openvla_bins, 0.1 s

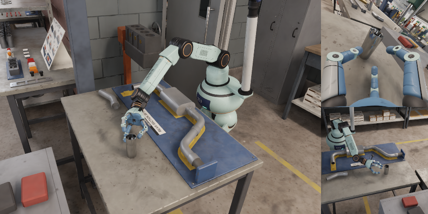R -134 122 1104, -12 68 -72, -99 -9 8, 64, tips 0 -40 146, 35 20 147, -34 20 147. Base. Camera 748, 4 -85 -53

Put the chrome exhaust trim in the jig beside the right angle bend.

128 128 128 128 128 128 114 128 120 128 124 126 128 132 125 128 128 128 128
